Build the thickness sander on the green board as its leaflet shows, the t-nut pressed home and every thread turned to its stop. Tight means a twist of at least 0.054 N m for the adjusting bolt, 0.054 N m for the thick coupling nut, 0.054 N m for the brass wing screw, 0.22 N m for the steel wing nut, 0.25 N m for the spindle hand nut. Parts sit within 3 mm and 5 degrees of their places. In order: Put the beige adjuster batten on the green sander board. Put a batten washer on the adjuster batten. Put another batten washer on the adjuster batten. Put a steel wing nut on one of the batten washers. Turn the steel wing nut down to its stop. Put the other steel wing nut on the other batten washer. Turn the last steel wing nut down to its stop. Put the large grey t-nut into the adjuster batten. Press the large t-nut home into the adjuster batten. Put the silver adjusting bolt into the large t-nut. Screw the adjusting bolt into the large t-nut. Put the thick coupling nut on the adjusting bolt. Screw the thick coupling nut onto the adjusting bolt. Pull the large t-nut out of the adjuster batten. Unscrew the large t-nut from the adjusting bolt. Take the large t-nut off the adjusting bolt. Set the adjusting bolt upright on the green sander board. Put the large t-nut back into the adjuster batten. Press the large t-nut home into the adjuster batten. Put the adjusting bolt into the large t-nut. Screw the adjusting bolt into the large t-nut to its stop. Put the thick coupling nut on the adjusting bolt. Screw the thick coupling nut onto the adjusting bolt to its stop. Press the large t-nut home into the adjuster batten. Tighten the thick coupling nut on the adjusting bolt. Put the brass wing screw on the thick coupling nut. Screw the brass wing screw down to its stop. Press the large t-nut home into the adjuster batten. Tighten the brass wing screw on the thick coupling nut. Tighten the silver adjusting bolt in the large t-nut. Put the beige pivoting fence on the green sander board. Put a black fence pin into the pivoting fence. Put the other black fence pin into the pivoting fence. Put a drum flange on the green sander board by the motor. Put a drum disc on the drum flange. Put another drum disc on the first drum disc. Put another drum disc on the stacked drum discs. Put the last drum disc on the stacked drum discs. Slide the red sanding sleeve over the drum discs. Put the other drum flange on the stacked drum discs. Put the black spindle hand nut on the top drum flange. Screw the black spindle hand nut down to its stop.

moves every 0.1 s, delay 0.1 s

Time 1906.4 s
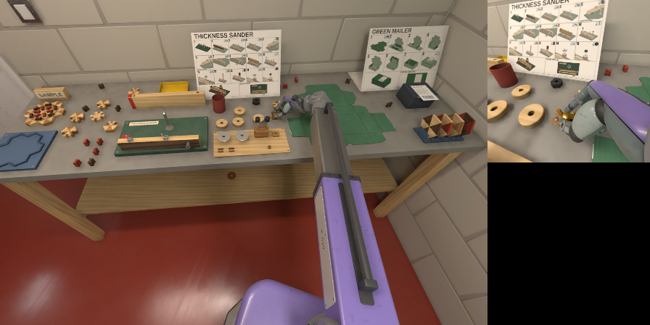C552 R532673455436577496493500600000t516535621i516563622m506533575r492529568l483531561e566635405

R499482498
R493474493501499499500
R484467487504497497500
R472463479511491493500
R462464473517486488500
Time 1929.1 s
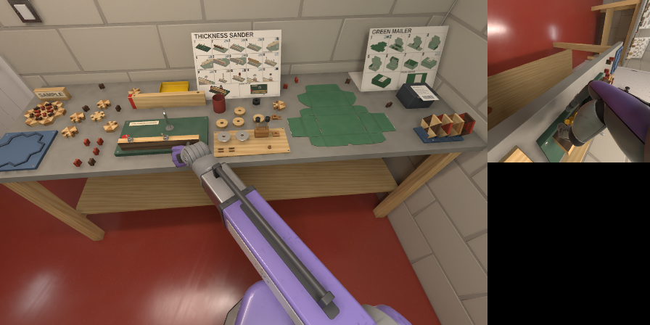C552 R442670389521559578410543492011t515526622i515569623m506536587r491532578l482532570e470624335

R487494512504502455500
R493491509502501481500
R499490504499500506500
R504490501498500521500
R507491501498500525500
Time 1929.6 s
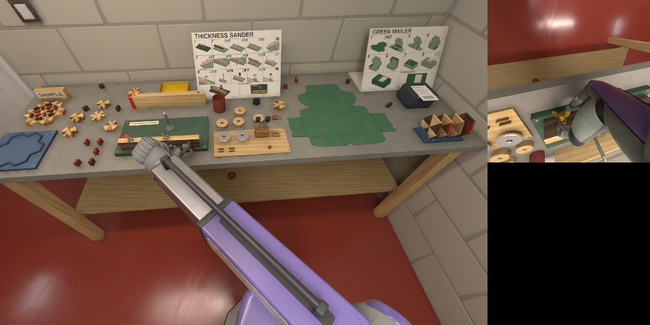C552 R436666394548537580443582496011t515526622i515569623m506536587r491532578l482532570e444622339

R510491501498500527500
R511492501498499527500
R513493501498499528500
R514495501498499527500
R516498501498500527500
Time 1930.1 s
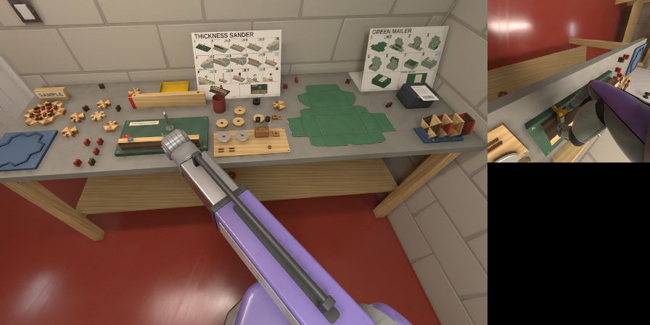C552 R439663394526556578413549494012t515526622i515570623m506536587r491532578l482532570e465618339

R516500501498500527500
R517503501498499528500
R516506501498499527500
R516508501498500527500
R514511501498500527500i500498500
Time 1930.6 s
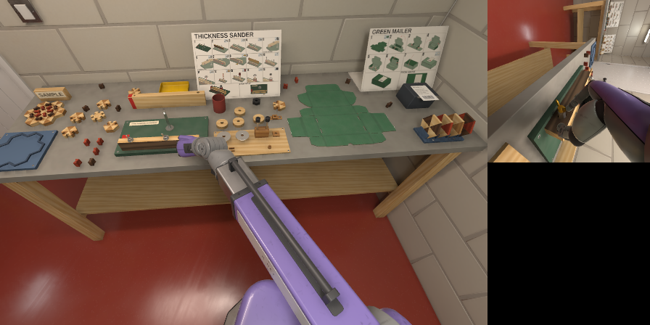C552 R445664394497565576400505492012t515526622i515570623m506536587r491532578l482532570e487625339

R512513501499500527500
R510515501499500527500i500498499
R507516501498500527500
R506513499499500522500
R504507493500500512500
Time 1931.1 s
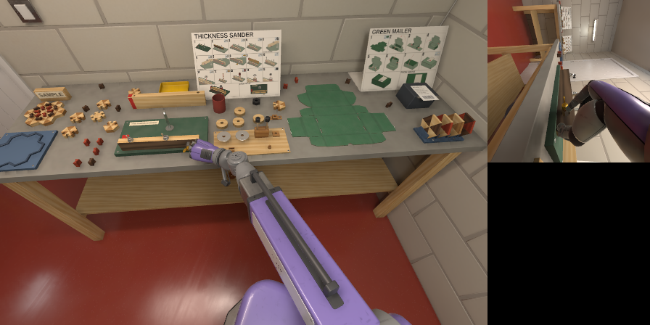C552 R449670395468559574409459493011t515526622i515568622m506536587r491532578l482532570e501643339

R501501488501500498500
R497497489501500482500i500501501
R496494492502500470500
R495492495502500465500
R491493496502500465500
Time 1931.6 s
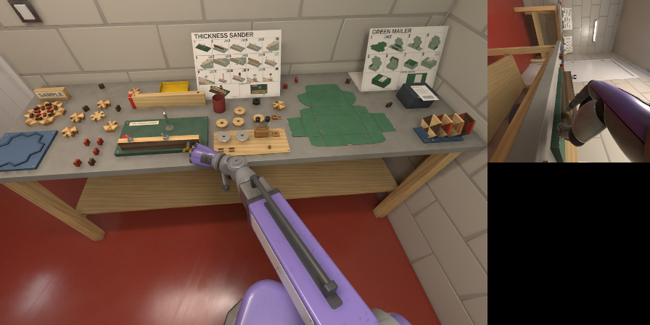C552 R449671391475561575405470492011t515526622i515569623m506536587r491532578l482532570e499641335

R486495498503500465500
R484497499503500464500
R479498499503501457500
R474499499504501449500
R475497504505501443500
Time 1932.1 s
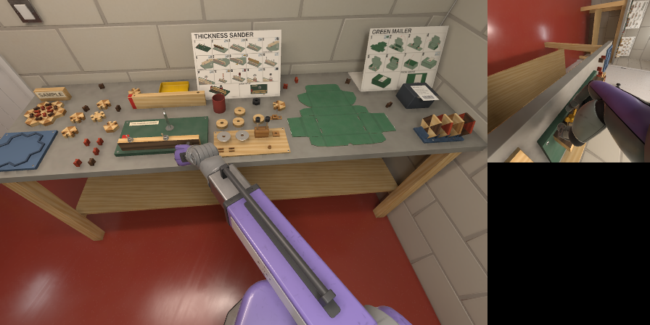C552 R443670390514561578406532492011t515526622i515569623m506536587r491532578l482532570e476625335

R482496511505501444500
R491492512503502468500
R498491507500501498500
R505490502498500519500
R507490501498500525500
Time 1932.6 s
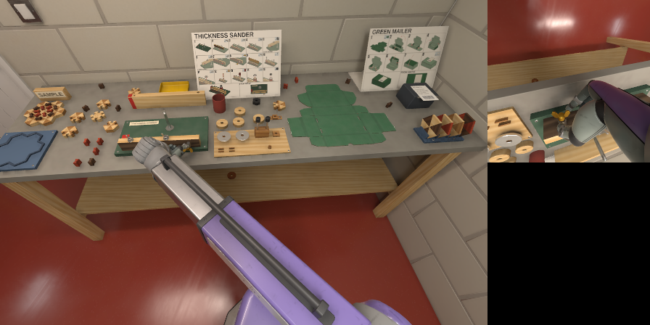C552 R437666394548537580443582496011t515526622i515569623m506536587r491532578l482532570e444622339

R509491501498500526500
R510493501498499526500
R512494501498499526500
R514496501498499526500
R515498501498499526500
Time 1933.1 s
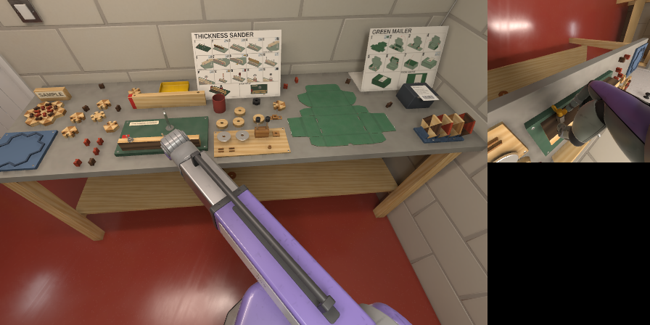C552 R439663394527556578414550494012t515526622i515569623m506536587r491532578l482532570e464618339

R516500501498500526500
R516502501498500526500
R516504501498500526500i500499499
R515507501498499526500
R514510501499499526500
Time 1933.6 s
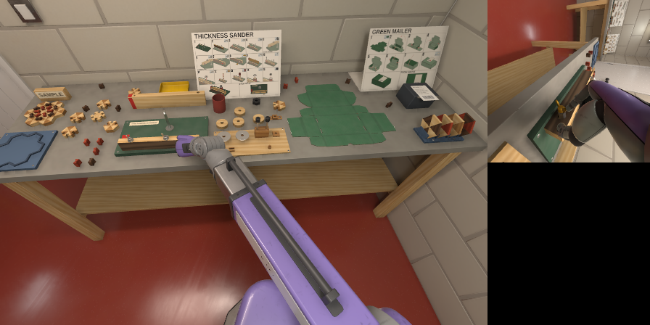C552 R445664395499565576401508493012t515526622i515570623m506536587r491532578l482532570e485624339

R512512501499500527500
R511513501498500526500i500499500
R509514501498500526500
R507515501499500525500
R504511501500500517500i500499501
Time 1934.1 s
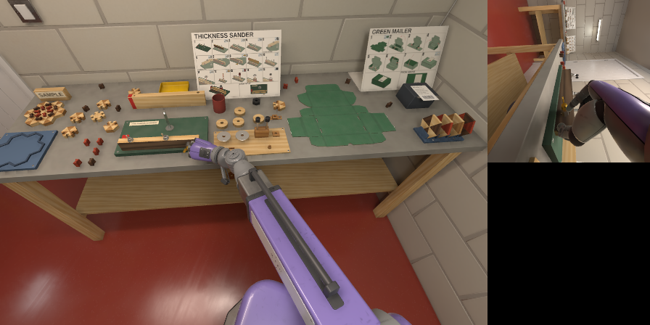C552 R449669395471560574407464493011t515526622i515569622m506536587r491532578l482532570e500641339

R503505501500500508500
R501501500
hold
hold
Ri500501500
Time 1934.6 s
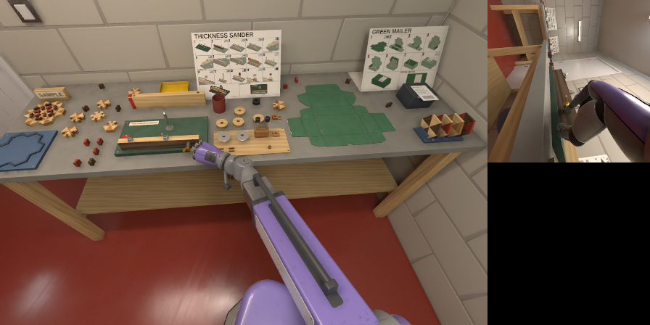C552 R450672395462555574414450493011t515526622i515568623m506536587r491532578l482532570e503649340

hold
hold
R501499494
R501499488500500498500
R499497487501500486500
R496495491502500474500
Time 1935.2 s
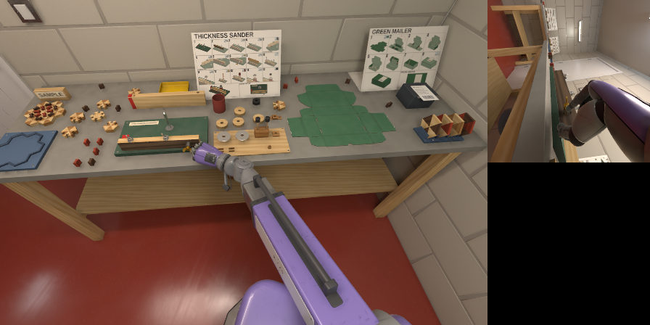C552 R450672393462555574413450493011t515526622i515569623m506536587r491532578l482532570e503648338

R495493495503500467500
R493493496503500465500
R489494497503501465500
R486496498502501465500
R481498499502501461500
